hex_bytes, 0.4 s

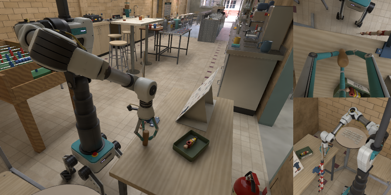R 8 611 633, 0 100 0, 71 0 70, 25, tips 0 -18 197, 16 10 199, -17 11 199. Base. Camera 661, 1 50 86, 100 -2 0

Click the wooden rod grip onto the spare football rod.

7FD8015D4800800800CDA800800800800800800800800800800800800
